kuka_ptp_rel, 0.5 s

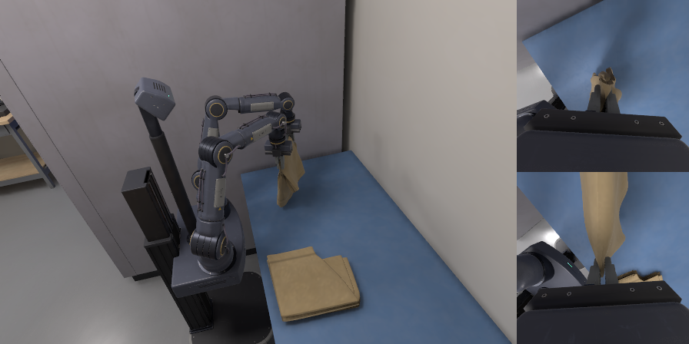R joints -63 42 -28 70 3 85 -24, 406 96 288, 0 0 -100, 89 -45 0, 7. L joints -21 23 -26 76 -13 80 62, 501 284 280, 4 5 -100, 89 -45 1, 8. Torso joints 484. Base. Camera 234 -966 1049, 5 81 -58, 98 -17 -14

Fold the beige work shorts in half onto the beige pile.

R: PTP_REL {A1 -9.47, A2 -3.77, A3 -4.31, A4 8.16, A5 1.96, A6 -2.08, A7 18.35}
R: GRIP(5.8)
L: PTP_REL {A1 -2.75, A2 -2.68, A3 2.94, A4 4.80, A5 -3.51, A6 -2.46, A7 -8.64}
L: GRIP(4.9)
